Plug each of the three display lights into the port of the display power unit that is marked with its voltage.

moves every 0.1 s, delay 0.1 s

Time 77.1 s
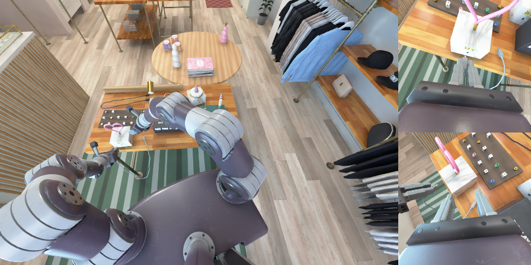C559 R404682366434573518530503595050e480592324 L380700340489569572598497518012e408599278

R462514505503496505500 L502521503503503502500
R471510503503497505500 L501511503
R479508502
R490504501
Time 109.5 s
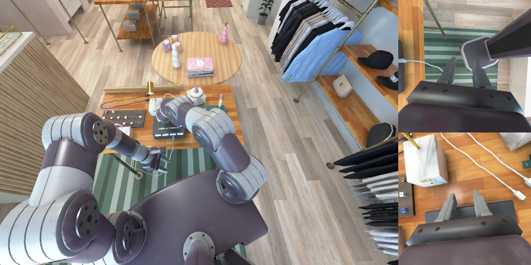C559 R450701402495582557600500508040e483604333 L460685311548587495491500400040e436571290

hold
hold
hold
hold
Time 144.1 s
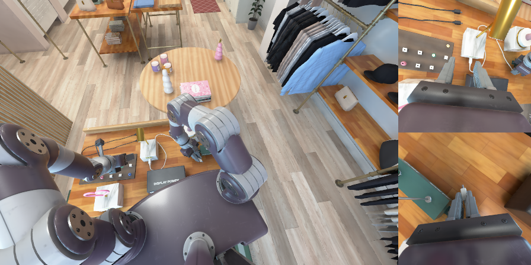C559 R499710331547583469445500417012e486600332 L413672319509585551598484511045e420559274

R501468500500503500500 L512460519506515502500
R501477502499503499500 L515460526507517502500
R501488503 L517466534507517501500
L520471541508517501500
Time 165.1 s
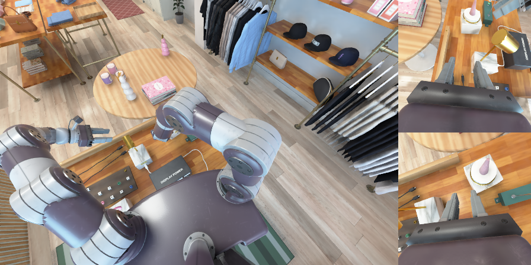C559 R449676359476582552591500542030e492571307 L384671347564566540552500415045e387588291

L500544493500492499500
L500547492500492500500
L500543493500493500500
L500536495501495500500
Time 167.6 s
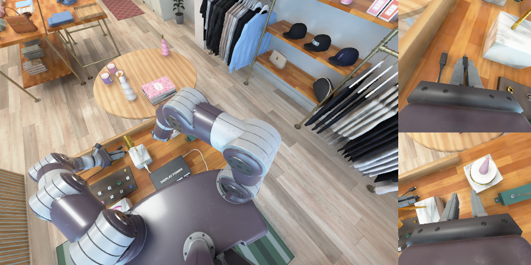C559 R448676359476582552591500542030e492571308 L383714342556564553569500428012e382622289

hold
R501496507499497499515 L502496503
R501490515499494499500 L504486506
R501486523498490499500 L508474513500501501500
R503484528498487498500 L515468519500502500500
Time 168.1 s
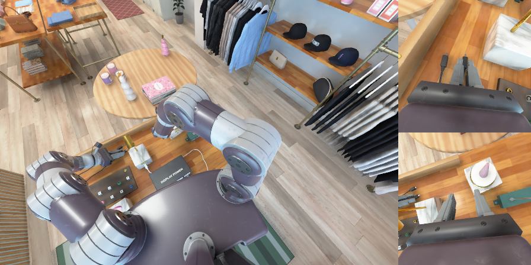C559 R449674362475582551589500545045e494570309 L384711343555564553570500428012e383618289

R504483533498485498500 L521469528500503500500
R504483536499483498500 L525472536500503500500
R506486534499483499500 L527476539500503499500
R507488532500483501500 L529477539500503499500
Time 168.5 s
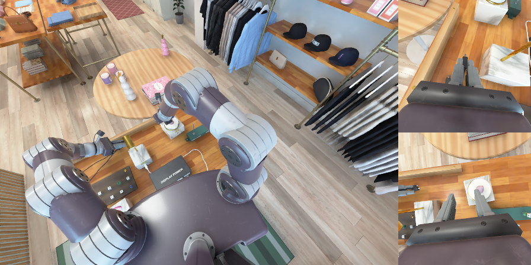C559 R449667375467585542577499563045e497565319 L391699354556565551567500426012e388607296

R509489528501483502500 L530477538500502500500
R510490526502482503500 L532476537500501500500
R510493523502483504500 L534476534499500499500
R510496520502483505500 L535476531499498499500
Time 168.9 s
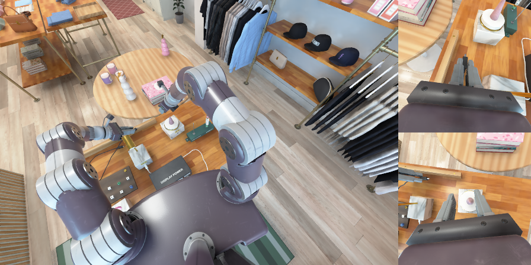C559 R452662387456584532559500581045e504567325 L403689370558565549565500424012e398602304

R510497518503483506500 L537475528500495500500
R511498516503484507500 L539475525500492500500
R511498515503484507500 L541475521501489499500
R511499514502484507500 L542476517501487499500
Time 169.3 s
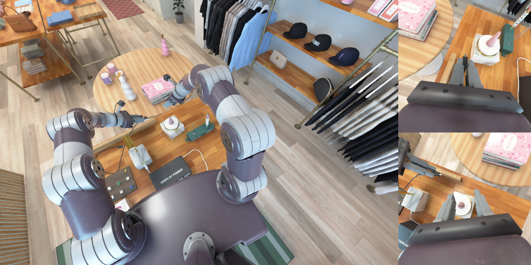C559 R455660395444580524540501592045e510574331 L416680381556566551568499427012e409593309

R510499512502486506500 L537479514501487500500
R509500510502489506500 L532483512501488500500
R507501507501492504500 L523489510501491500500
R505501506501494503500 L516493508501494500500
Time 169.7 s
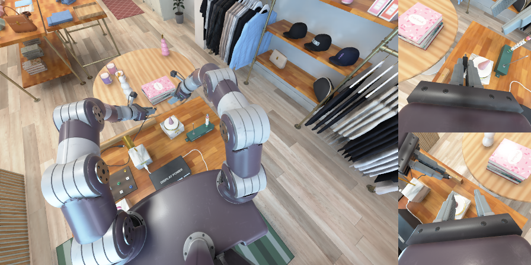C559 R460659401432573511517501599045e514581339 L433670390544565562582499443012e422582309

R502501503 L508496505501497500500
hold
R500501498500500500500
hold
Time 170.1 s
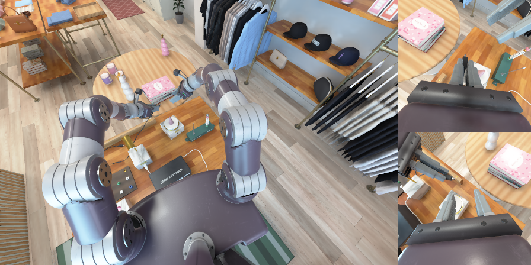C559 R461659403430571508512500599045e516583341 L438668392540564565585500447012e426580309

hold
hold
L499501498
hold
R499500498 L499501498
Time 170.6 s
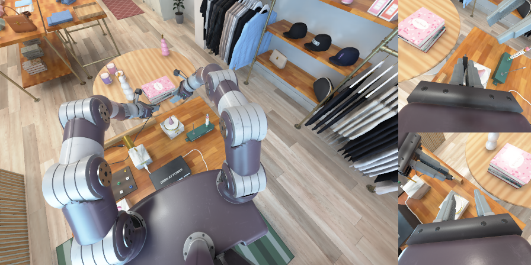C559 R461660403430571508511500599045e516583341 L438668392540564565585500447012e426580309

hold
hold
hold
B499497503
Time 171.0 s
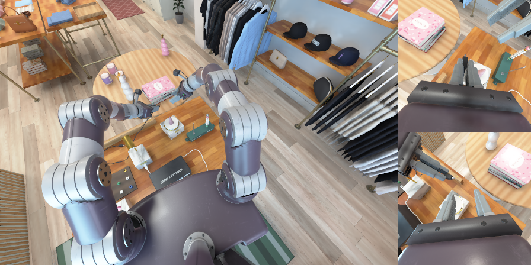C559 R461659403430571508511500599045e516583341 L437668392540564565585500447012e426580309

B495489511
B491477522
B486465534
B482454543
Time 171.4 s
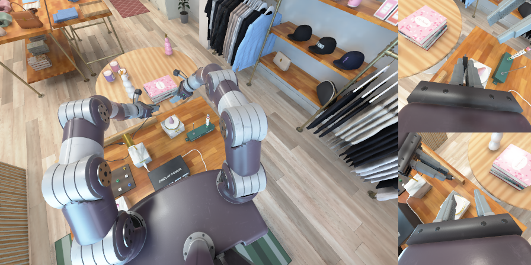C559 R462660403430571508511500599045e517583341 L438668392541564565585499447012e427580310

B479446551
B478441556
R501501500 B478439559
B478439559
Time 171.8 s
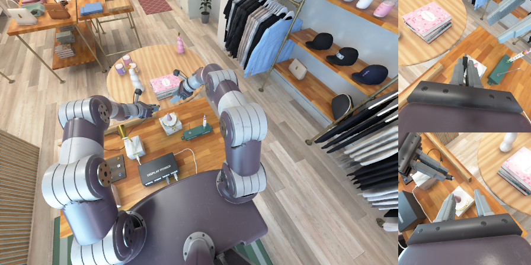C559 R461659403430571508511500599045e514583341 L437667392540564565585500447012e424580311

B479443555
B480449549
B483457541
B487467531
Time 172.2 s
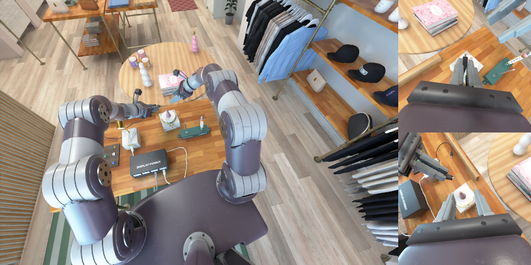C559 R461659403430571508511500599045e515583341 L437668392540564565585500447012e425581310

B492480520
hold
hold
hold
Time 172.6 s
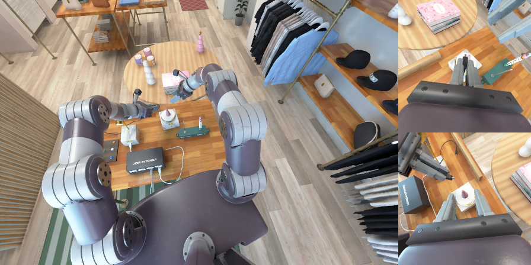C559 R460659403429570508511500599045e514583341 L436668392540564565585500447012e424581309

hold
hold
hold
hold
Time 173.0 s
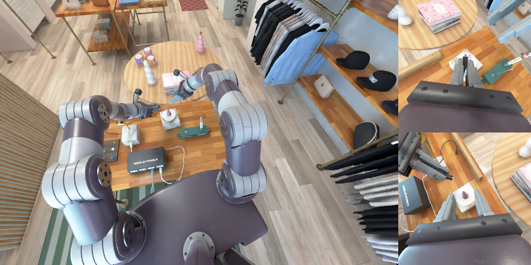C559 R461659403430571508511500599045e516583341 L437668392541564565585500447012e426580309

hold
hold
hold
hold
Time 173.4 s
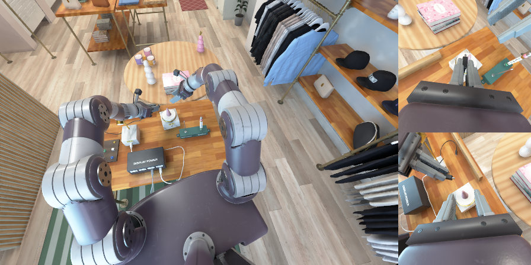C559 R461660403430571508511500599045e516583341 L437668392541564565585500447012e426580309

R498503498 L501499499498497501500
R496508498 L502498500496494503500
R494514498501499501500 L502497501493491504500
R493519497501498501500 L503497501492489504500
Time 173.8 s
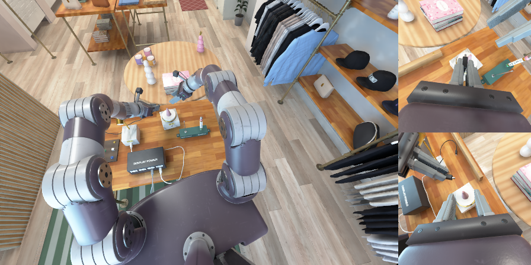C559 R460661403430571508511500599045e515584342 L438667392535568564588500452012e428579309

R491523497501497502500 L503498500491486505500
R489525497501496502500 L504499499491484506500
R489526496501496502500 L505501497492482506500
R490525496500496502500 L505503495494482506500
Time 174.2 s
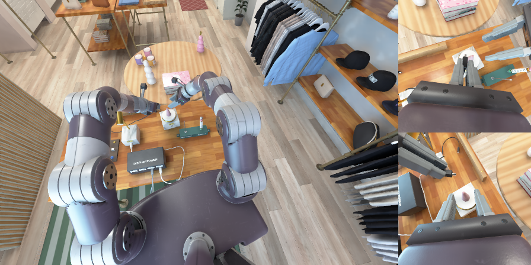C559 R456671402428569505506499600045e513592344 L439666393517578561596502471012e435573309

R492523496500497502500 L505505492497481505500
R494520497 L506509489499480505500
R496514497500500501500 L507514485501481505500
R497510497 L509518482504481504500
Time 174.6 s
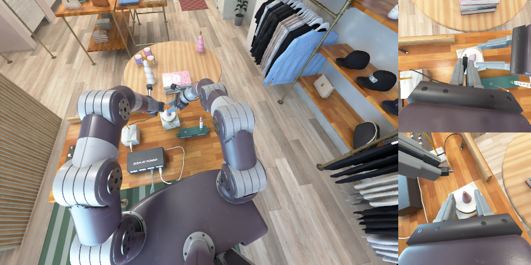C559 R453680401426567502503500600045e511601346 L441668391494581559600508499012e444572309

R498506498 L513523480507482500500
L517528480510484496500
L519533481512488492500
L520534482513491489500
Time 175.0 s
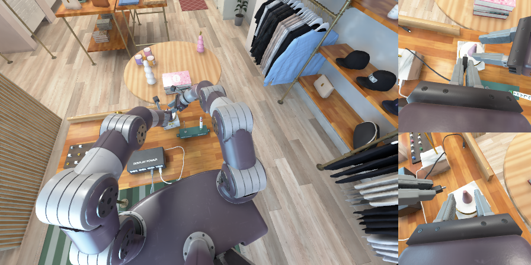C559 R452682401426567502503500600045e511603347 L447678384480574565597506524012e452584300

L518530486512494488500e505531483
L516527490510496490500
L512524495507497492500e504518499
L508520498504498495500
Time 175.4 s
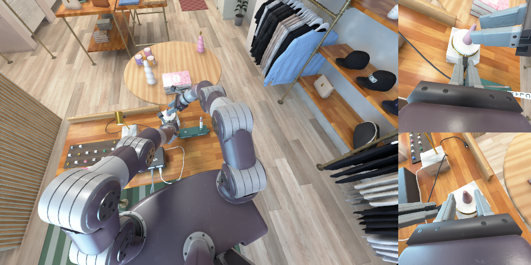C559 R452682401426567502503500600045e511603347 L455689380484565574594487531012e455599292

L504512499502499497500
hold
hold
hold
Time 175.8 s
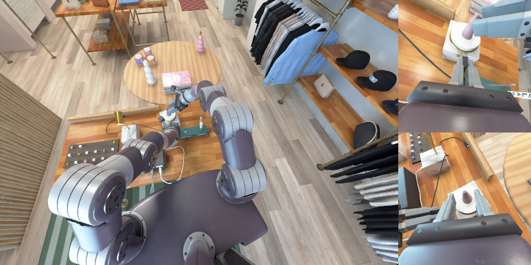C559 R452682401426567502503500600045e511603347 L456693380486563576593483532012e455604292

L499507499
L499513498500501500500e499505504
L499521498
L499525498
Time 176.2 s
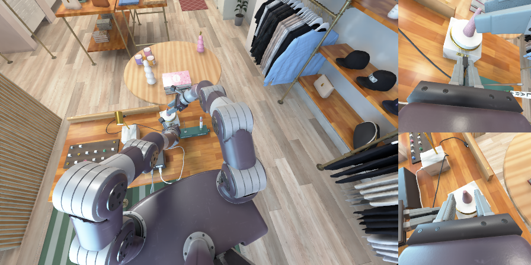C559 R452682401426567502503500600045e511603347 L456697379486563576594483531012e455606293

L499525498
L500523498
L500518499
L500513499
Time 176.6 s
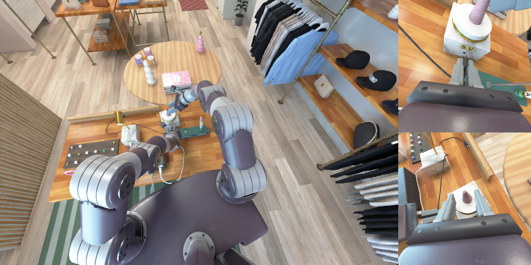C559 R452682401426567502503500600045e511603347 L456707379486563576594483531012e456614295

L500507499
hold
hold
hold
R501508500 L499501499
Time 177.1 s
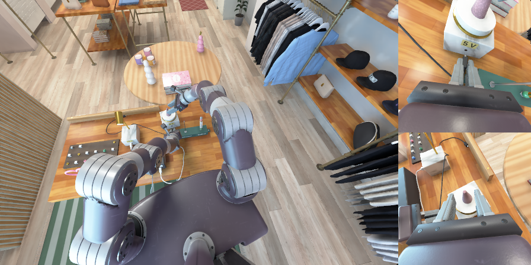C559 R452682401426567502503500600045e511603347 L456709379486563576594483531012e456617295

R503516500500499500500 L499500500
R503519500 L499500501
R502517500 L498501502500499499500
R501513499 L498501502
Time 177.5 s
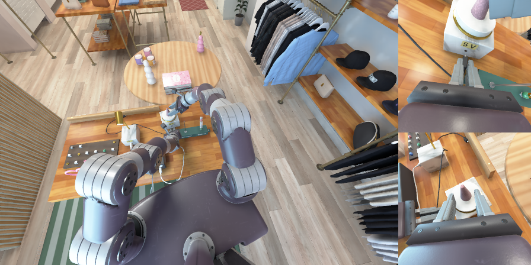C559 R453688401426567501502500600045e511608348 L456709380486563576593483531012e456617295

R500511499
R500509499 L499500501
R500508499 L499501502
R500505499 L499501503
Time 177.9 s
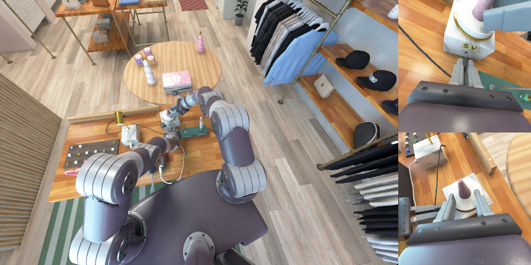C559 R453692401426567501502500600045e511612348 L455709381486564576593482532012e455618296

L498500504
L498500504
L498500504
L498500505
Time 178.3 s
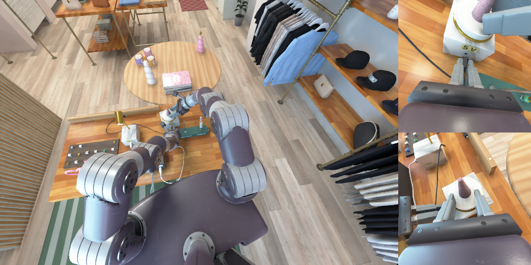C559 R453692402425567501502500600045e511612349 L455709382487564576593482532012e455618298

hold
hold
L498500503
L499500501
L500500499
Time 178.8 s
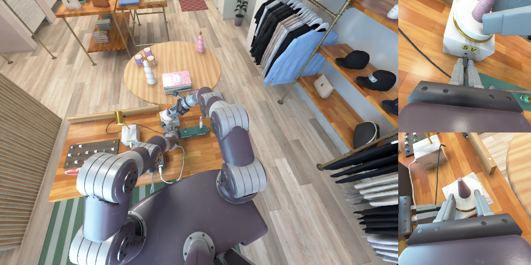C559 R453692402425566501502500600045e511613349 L455709382487564576593482531012e455618298

L500500497
L500501496
hold
hold
